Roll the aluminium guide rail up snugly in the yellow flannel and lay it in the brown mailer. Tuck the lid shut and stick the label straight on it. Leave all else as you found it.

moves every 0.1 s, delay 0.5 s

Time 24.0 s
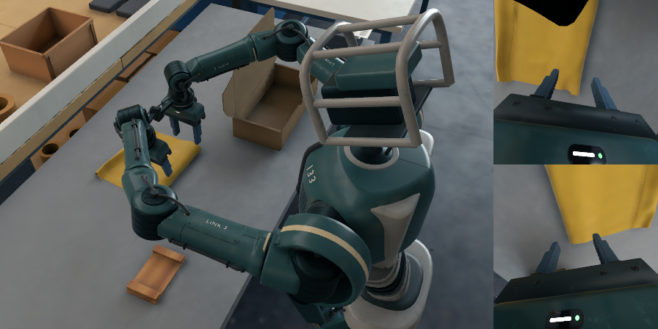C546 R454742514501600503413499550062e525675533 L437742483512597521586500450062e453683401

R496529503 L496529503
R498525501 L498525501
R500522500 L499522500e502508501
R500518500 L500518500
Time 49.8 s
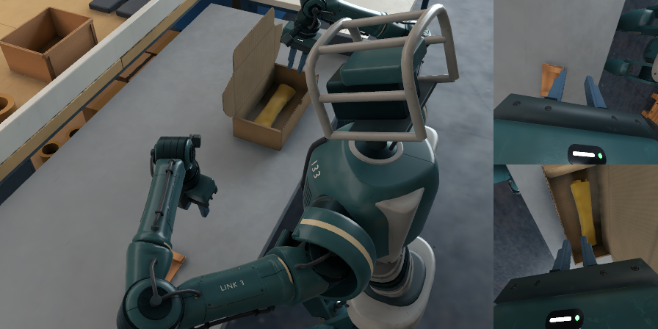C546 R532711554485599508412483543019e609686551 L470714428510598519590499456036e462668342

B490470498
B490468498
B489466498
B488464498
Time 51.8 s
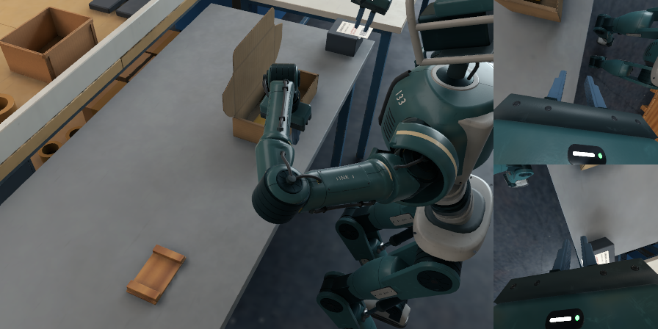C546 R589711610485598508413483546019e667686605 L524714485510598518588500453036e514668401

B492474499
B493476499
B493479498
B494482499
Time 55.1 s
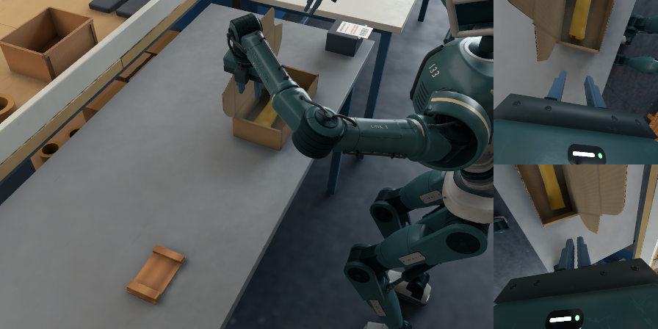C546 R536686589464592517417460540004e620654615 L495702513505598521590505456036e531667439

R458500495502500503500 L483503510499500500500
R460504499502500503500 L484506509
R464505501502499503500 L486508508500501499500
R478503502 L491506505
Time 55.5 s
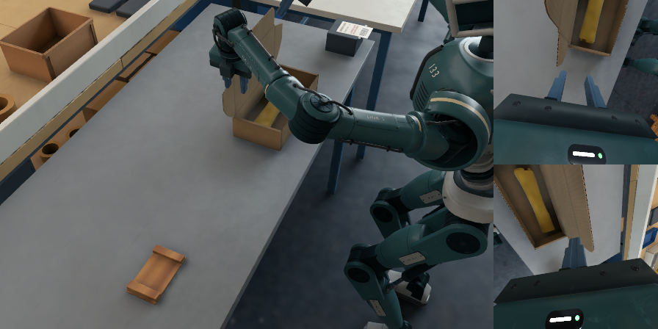C546 R515682578459589520420455539000e603652599 L487702518504598522590506456036e530665448

R492501502 L497502502500500500500
hold
hold
hold
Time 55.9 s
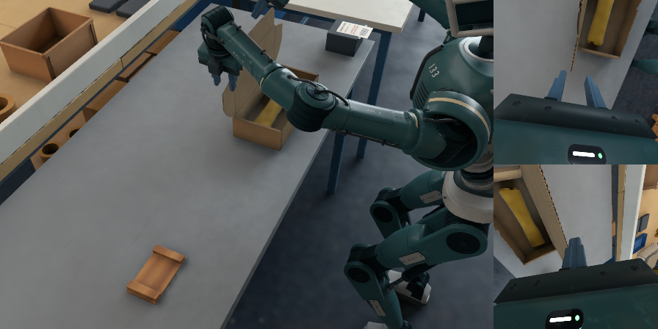C546 R497683576456587521421451538000e592656583 L480704522505598521589505456036e529667458

hold
R502506499 L502511503499501498495
R504513498 L503522505498502497492
R504516498 L504528506498503496500
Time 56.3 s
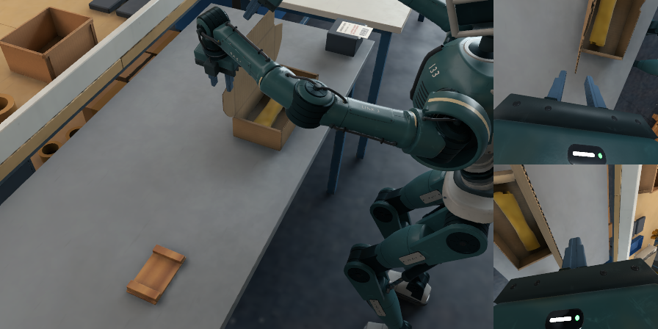C546 R496683577455587522422450537000e591657581 L479704522505598521590505456036e529667460

R503514497 L503525505498503496500
R502508498 L502516503
L501506501
hold
L500500500500500500472
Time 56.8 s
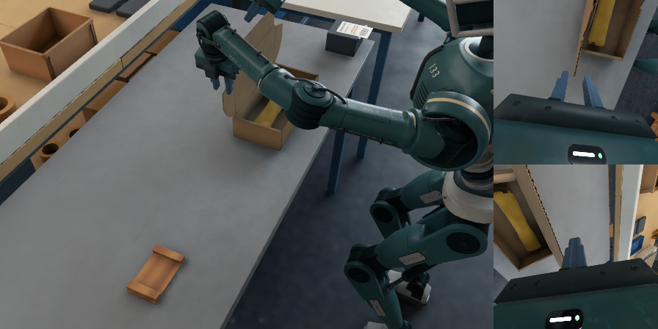C546 R497687576455587522422450537000e592658585 L480711524508598519589501454028e528671462

hold
hold
hold
hold
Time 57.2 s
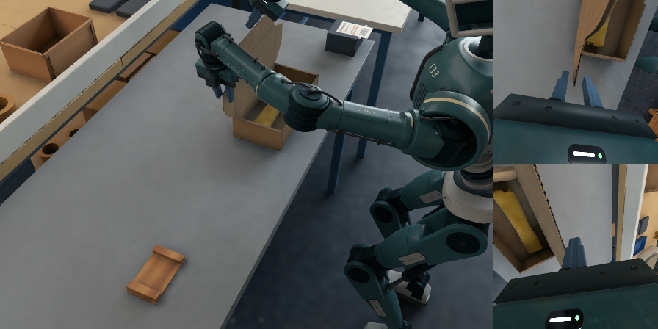C546 R498689576455587522422450537000e592658586 L481716525512598517588498452028e528673463

hold
R502500499
R511500495499500499500
R521500491498500497500
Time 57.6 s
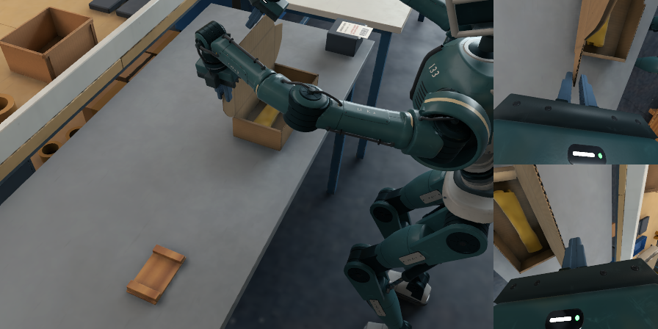C546 R498689576455587522422450537000e592658586 L481716525512598517588498452003e528673464

R525504489498500495500
R524509488498500495500
R522517489497500494500
R519525491496500492500
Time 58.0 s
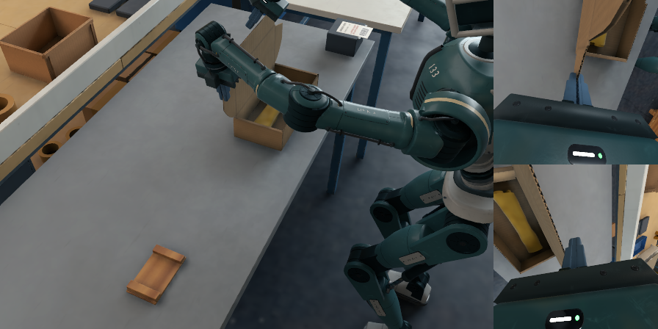C546 R500690575456587521421451537000e593658588 L481716525511598518588499452002e528673463

R514531494497500491500
R509536496497500491500
R501537500497500492500
R494536504497500492500
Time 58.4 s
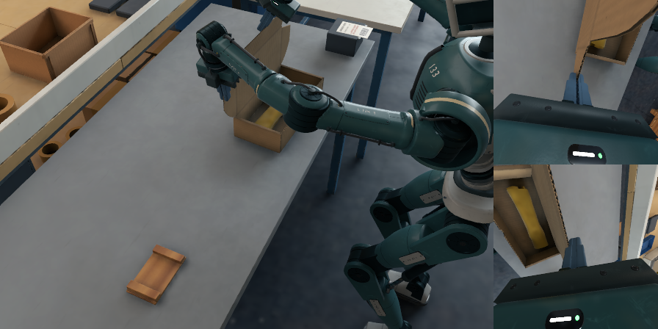C546 R508691570460589519419455539000e597656593 L481716525511598518587499451002e528673463

R492533505498500494500
R494529503499500496500
R505513500499500497500
R515493499499500497500
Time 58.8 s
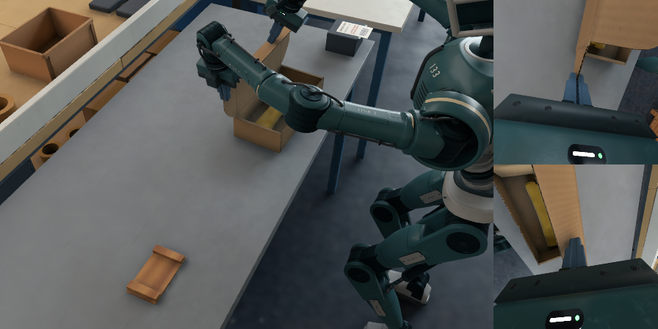C546 R514701568469594514415466541000e596661595 L481716525511598518588499452002e528673463

R518474505499500498500
R516465514499501498510
R510462525498500497508
R506463533498500497514
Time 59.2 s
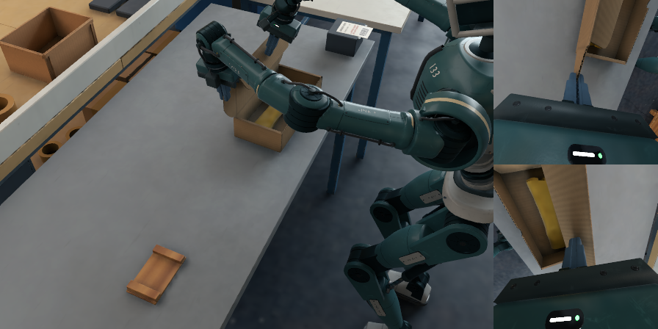C546 R512710569476596512413473541000e594665594 L481716525511598518588499452002e528673463

R507476539497500498500
R510491541495499500513
R514500546492499501500
R516503547492498501510
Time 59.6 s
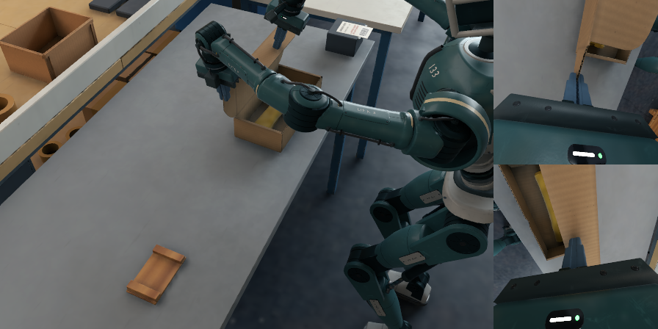C546 R519697574479597510412477542006e599659598 L481716525511598518588498452002e528673463

R513508545492499501500
R507513541492500500513
R502524538492501499500
R499532534493501498500
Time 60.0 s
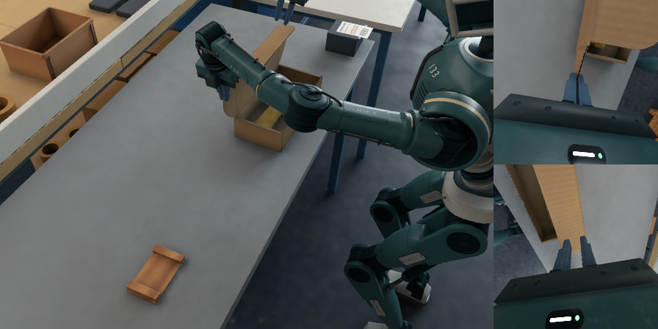C546 R523690589480598504412480543022e605660606 L481716525511598518588498452002e528673463

R499524521496501499500
hold
hold
R500499500
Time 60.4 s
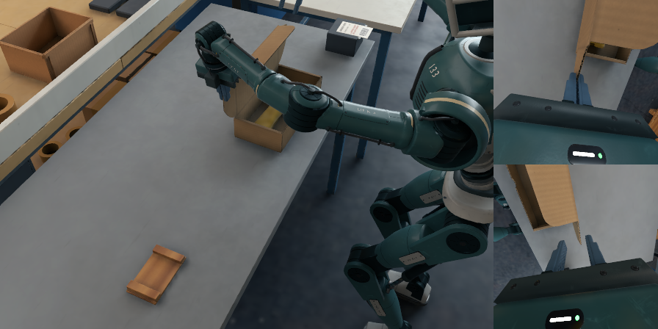C546 R528695608479597492411485544044e611666614 L481716525511598518588498452002e528673463

R499502501500500499491
R498508499498502495500
R497515497496503492489
R497519496496502493500
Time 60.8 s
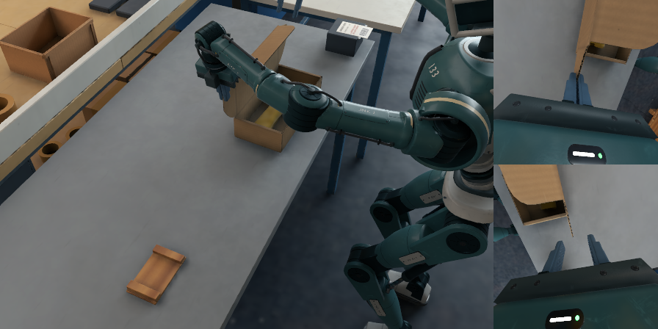C546 R528702615480597486412488545044e611669615 L481716525512598518588498452002e528673463

R498520496497501495495
R499520496498500496500
R499518496499500496500
R500512498
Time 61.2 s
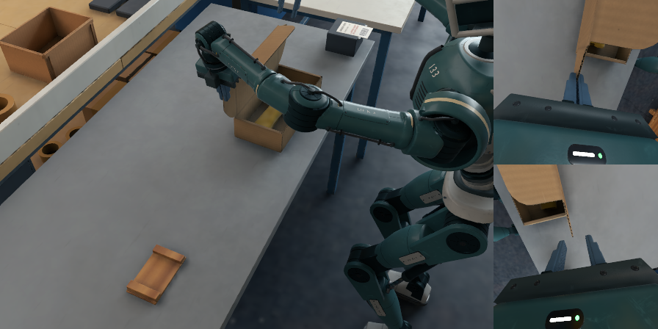C546 R527706615486598484412495548030e607670612 L481716525511598518588498452002e528673463

hold
hold
R500499500500500500474
hold
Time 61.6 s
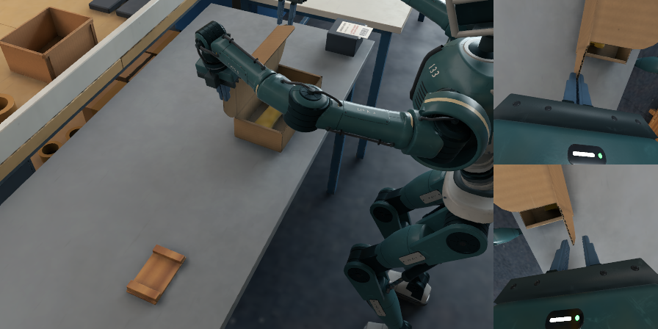C546 R526713613491598481413502548025e603674610 L481716525512598518588498452002e528673463

hold
hold
hold
hold
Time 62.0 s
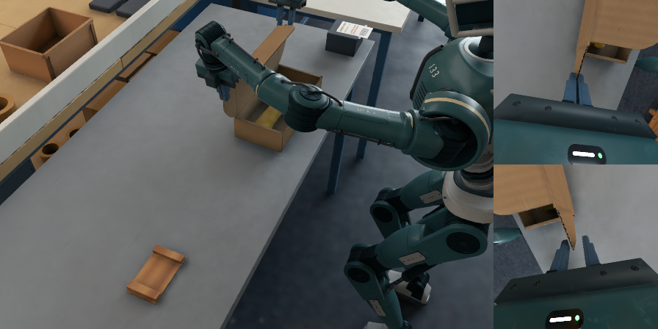C546 R526715613493598481413503549024e603675610 L481716525512598518588498452002e528673463

R501500500500501500500 L501499500500499501500
R505501497500507502500e516497515 L506500497501493503500e501495478
R510501494501514505500 L512500494503485504500
R513502492502517506500 L516501493504482505500
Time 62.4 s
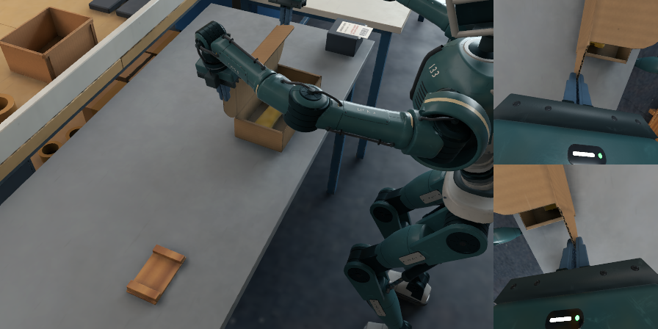C546 R526715613493598481413503549002e603675610 L481716525512598517588498452002e528673464

R512502492501517506500 L516501493504481505500
R511502492501517505500 L515502495504481504500
R510502492501518505500 L514502497504481503500
R510503491500518505500 L514502498505481503500
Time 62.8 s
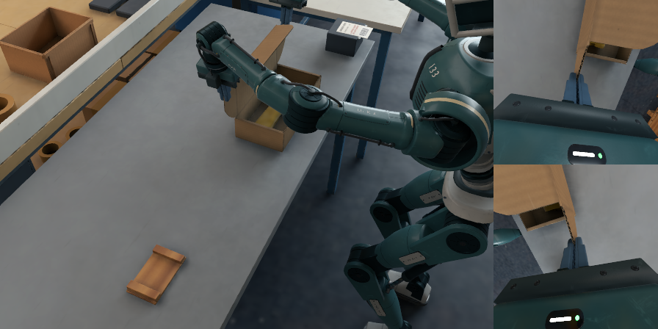C546 R527715612489598483416500554002e609674615 L483716524508598519591500459002e528672456

R509503491499519505500 L514503499505481502500e505496482
R508503490499519504500 L513503500505481501500
R508503490499519504500 L513503501505481501500
R506503489499519504500 L512503501505481501500
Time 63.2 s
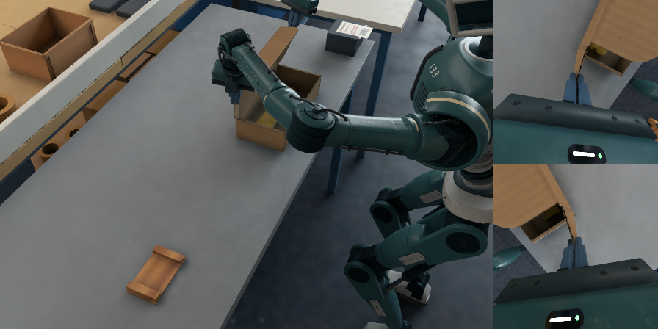C546 R532716608476597490433491573002e621673623 L489717521495597524599509486002e529671442

R505503490498519503500 L511503501505481501500
R503502490498519503500 L510503502505481500500
R503502490497520502500 L510503503505481499500
R502502490497520502500 L509502505505482499500e501495502
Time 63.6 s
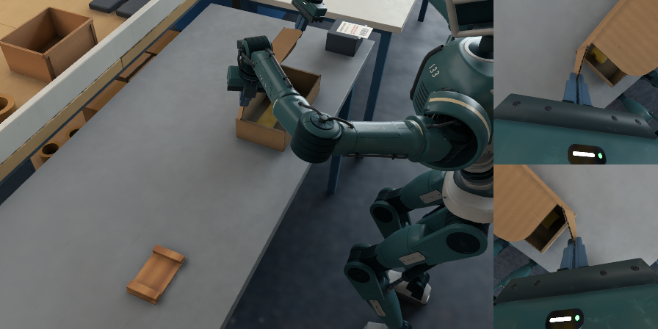C546 R537717604466594499460486591002e627673626 L496718521481594528597514519002e531670435

R502502490497519503500 L509503505505482499500
R501502490498519503500e496494497 L510503506506481499500
R501502489498519503500 L510503506506481500500
R500502489497519504500 L509503507506482500500
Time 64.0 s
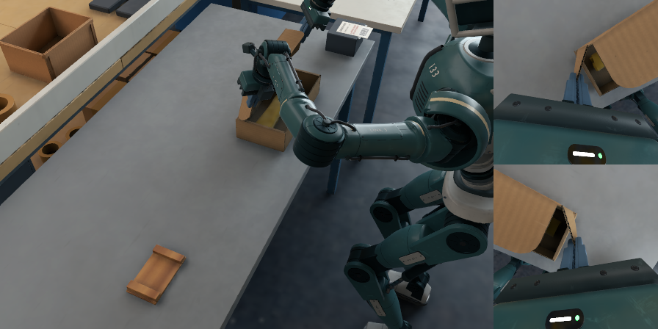C546 R538718600461592505484488598002e628672626 L499719521473592527589513544002e532669433

R500503489497519506500 L509504507507482501500
R500504489498519506500 L509505507508482501500
R501505489499518507500 L509506505508483502500
R503509490501514511500 L511509503509487507500
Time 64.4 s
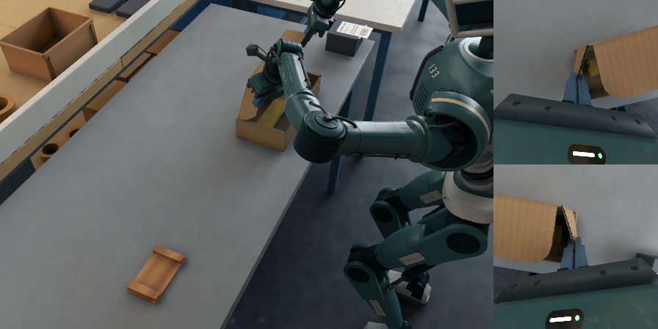C546 R539719596459590513513492599002e627671625 L503720523466591525573508568002e532667436

R506513491504511515500 L512514501511491511500
R508515491507507515500 L512516499511494514500e498510497
R508517492508504515500 L511519497510497515500e498512501
R508520494509502515500 L510521497509498515500
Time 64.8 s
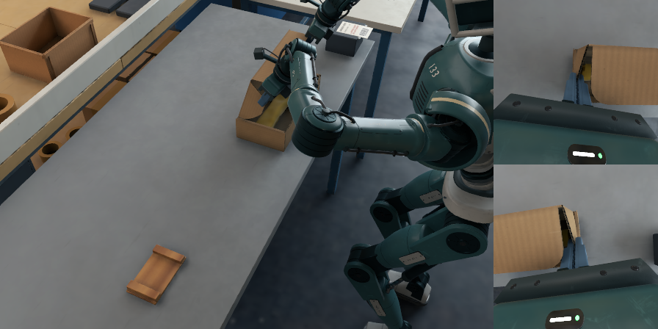C546 R539720591455587522543500590002e624671624 L507721526456587523549502587002e531667439

R508521496509501514500e493517499 L508522497509500515500
R506521497510500514500e491518498 L507522497508501515500
R505520498510499513500e486506493 L506521497507501514500
R503513499507499508500e487497492 L504515498504501507500
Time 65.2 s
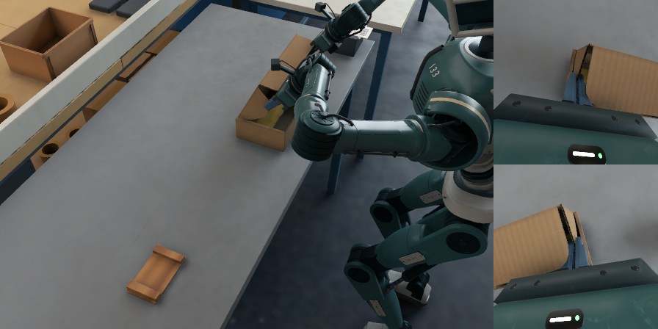C546 R542726588437570533551505586002e625675626 L512727525436570531541497591002e530671437

R501505500
hold
hold
L501504499499501497512
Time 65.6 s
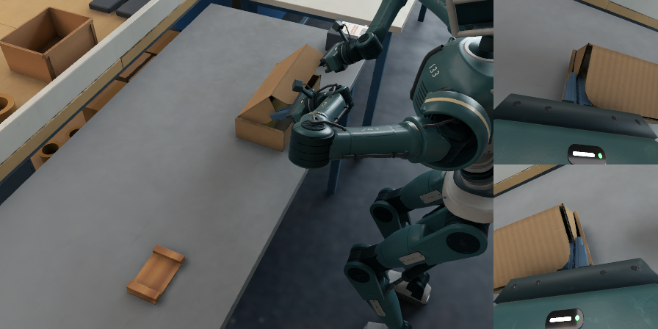C546 R545734586422547541549506587002e622682625 L514735524420546539542497591002e528681440

hold
L500501500500501498500
hold
L501499499
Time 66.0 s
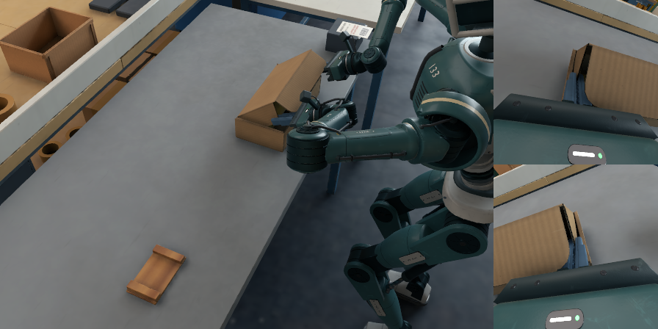C546 R545735586421544542549505587002e621680624 L515735524419543539542497591002e528682441

L510495496499500499500
L517491491498500498500
L512492484497501497497
L501495477495502495495e510487469
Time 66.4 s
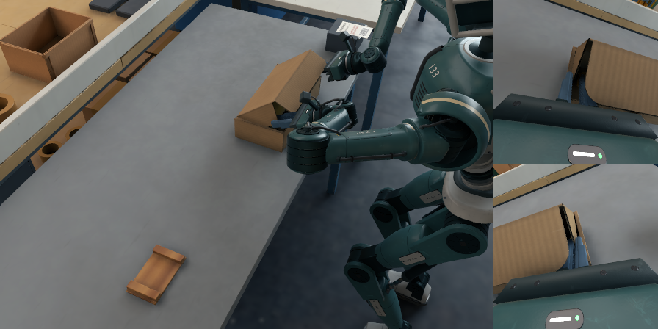C546 R545735586421545542549505587002e621680624 L515736524420545540543496590014e528682440

L492493476492502491500
L489487479490502486500
L488478487489501482500
L489469494489500480500e511477487
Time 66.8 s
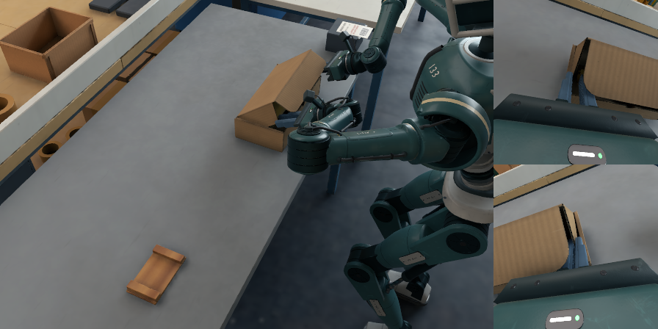C546 R545735586421545541548505587002e621680624 L520734521422548540543497590014e529681436

L490464505489500478492e503479505
L491462516488500476500
L497470529489500476500
L505486540490500479500
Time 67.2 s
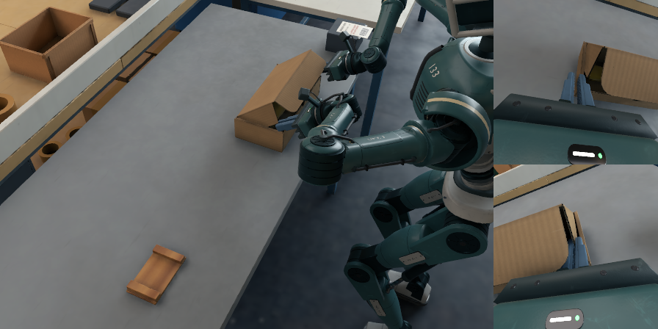C546 R545735586421545541548505587002e621680624 L517729511432564535546501589008e535672422

L507500544491501481500
L503508545491501483500
L498514535493500487500
L495518521496499491500
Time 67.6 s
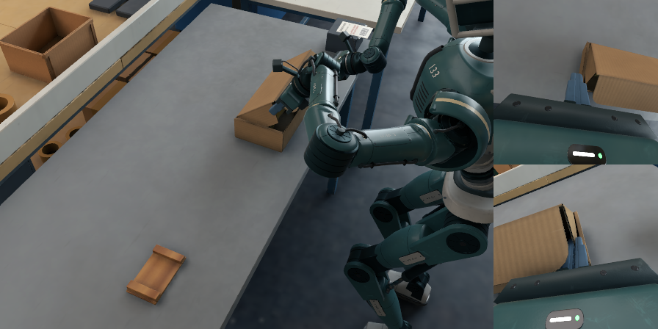C546 R545735586421545542548505587002e621680624 L512712517460589520546500589000e535662431

L496517506498499495500e498506511
L503513498
L507506496
hold
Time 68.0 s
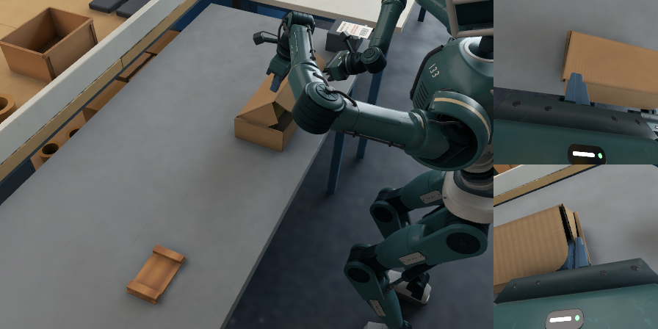C546 R545735586421545542548505587002e621680624 L514714534482598509547501588000e531661456

hold
L501503499500500500500
hold
hold
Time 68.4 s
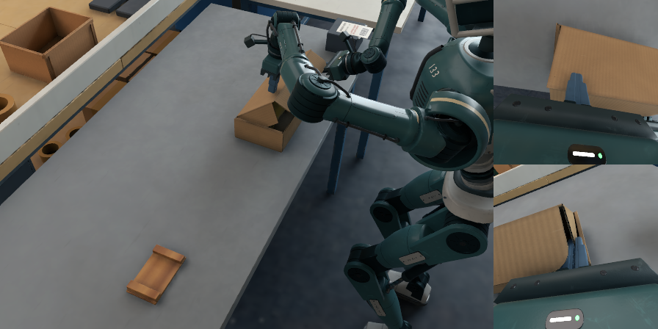C546 R545735586421545541548505587002e621680624 L514720537488599506546500589000e530663459

R499500501500501498512
hold
hold
R500500500
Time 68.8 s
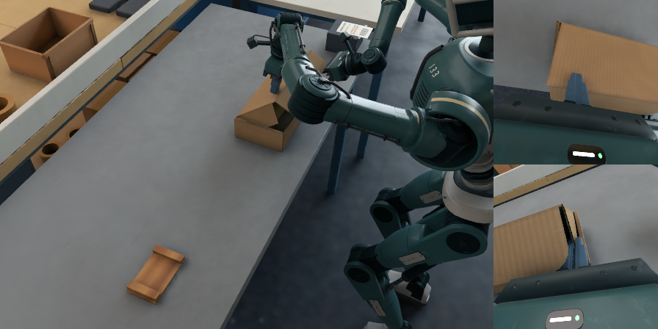C546 R545735586420544542548504587002e621681624 L515720536487599507546500589000e530663458

R505497498499500499500
R514491494499499497500
R519489499499498496497
R520493513500497494500
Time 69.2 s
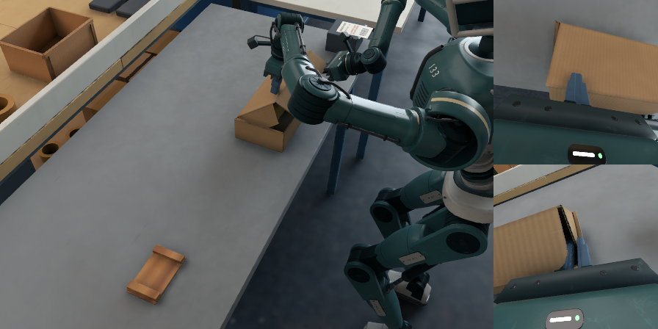C546 R545735586421545542549504587014e621680624 L515720536487599506546500589000e530663458

R522493518501495488495e538480513 L500500500
R526486510502491478500
R524477496505485472500
R517472487510480473500
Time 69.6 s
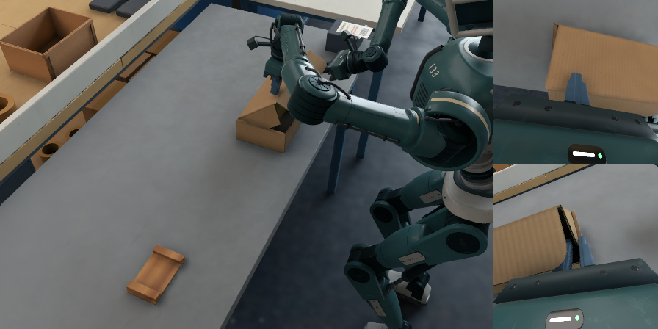C546 R549733585422548541548503588014e624678626 L515720536488599506546500589000e530663458

R507472475517475477493
R497475460523470483500e470458471
R489483451528468489500e456461461
R485490450531468492500e450467453
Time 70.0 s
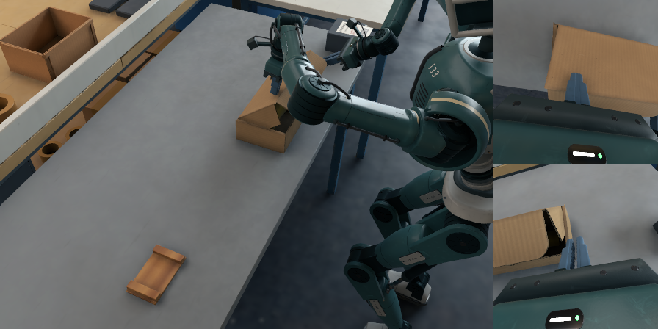C546 R559728589431564534538491592006e639666628 L515720536488599506546500589000e530663458

R479496453533469494500e450475448
R471498457533470497500e455482445
R468505461532474501500e457491444 L501502499
R468516466529480505500e456503442 L503505499500499500500
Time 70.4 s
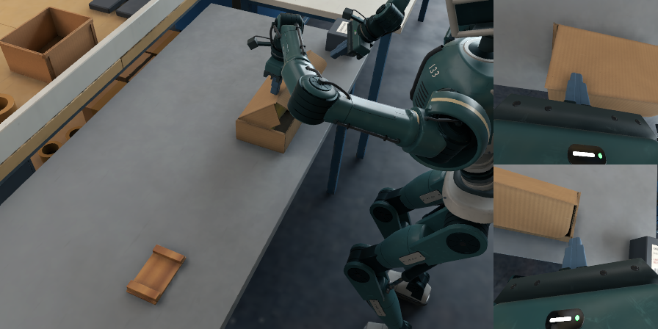C546 R561717576441575530494459591000e629649617 L515720536488599506546500589000e530663458

R475522478521488506500 L504506499
R485520492510494504500
R492516501
R494514504
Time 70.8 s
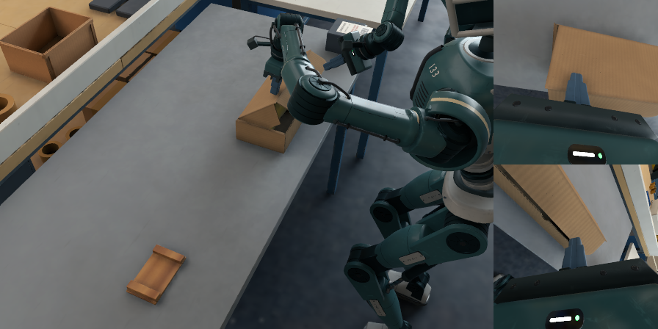C546 R548716555430561537455422543000e608641594 L515720536487599506546500589000e530663458

R493514504 L500500500
R491513505
R490513505 L500500500
R490513506
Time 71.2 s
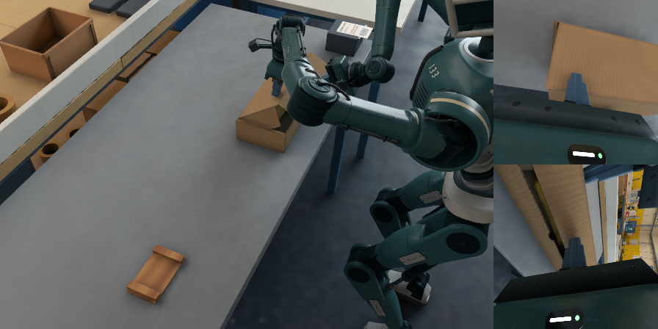C546 R541724549422550539455413521000e597646582 L516722536487599506545500589000e530664458

R491513505 L501502499
R494514503 L503505498
R498510501 L505509498
R501505500 L507512497
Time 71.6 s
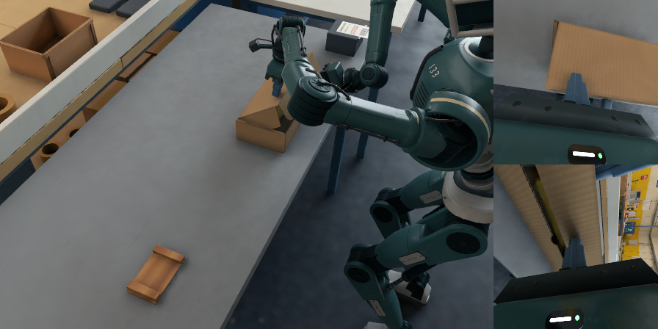C546 R538729551422549539456413522000e595650583 L516722536487599506545500589000e530664458

R502501499 L508515497
R503500499 L508517496
R507497496e500496495 L507516496
R513494492e501493493 L505514497
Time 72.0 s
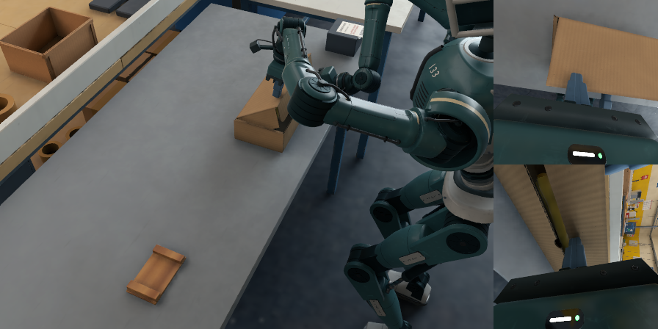C546 R535734553422549539456413522000e593654583 L517723535487599506545500589000e530664457

R518491491e502492494 L504514497
R520492492 L502512498
R519492495 L502511498
R518491497 L502511498
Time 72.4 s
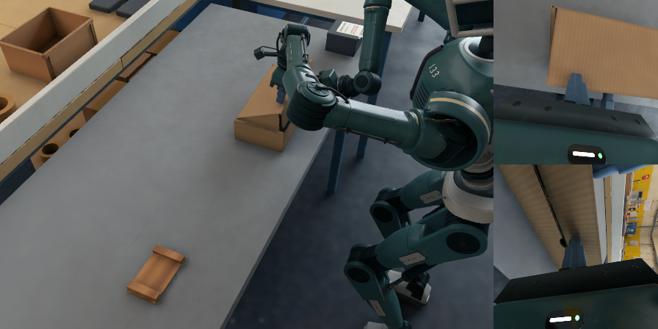C546 R537735552422550538455413522000e593654582 L520728534487599507545500589000e529666456

R516491499 L502511498
R512494499 L501511499
R506497499 L501511499
L501512499
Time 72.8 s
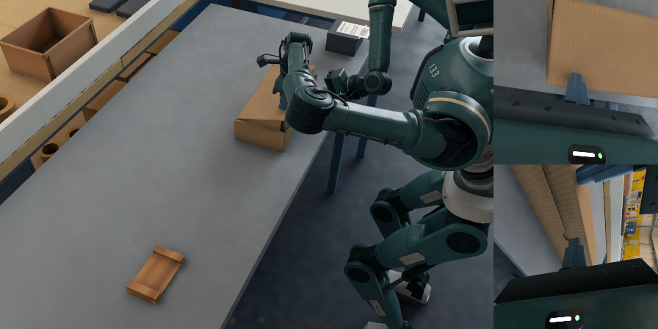C546 R544732549422550539455413522000e594651580 L522733533487599507545500589000e529668455

R500500500 L501512499e500501501
L500510499
L500506500
L500505500
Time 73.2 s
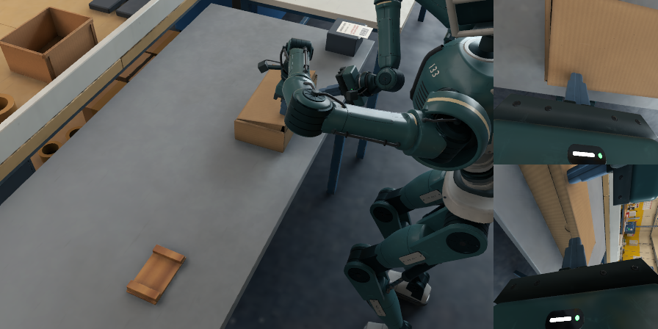C546 R550729548422550539455413522000e595649580 L522738533487599506545500589000e528670455

L500504500
hold
hold
R502499522498500495510 L500486500
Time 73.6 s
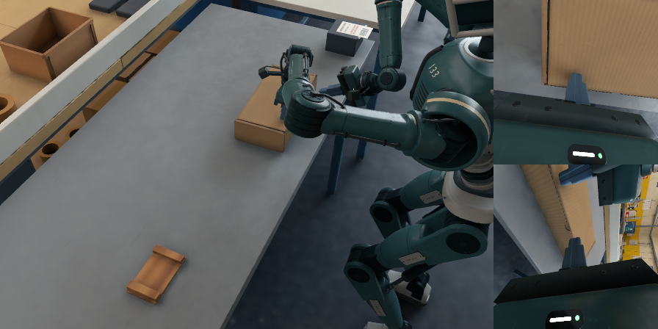C546 R550729548422550539455413522000e595649580 L523741532487599506545500589000e528671456

R504498545496500491509e533486548 L500472500
R506497555495500491500e543486554 L499467500
R506498553495500491500e548493553 L496471497499500499500
R508498552496500492500e552508558 L484474489499500498500
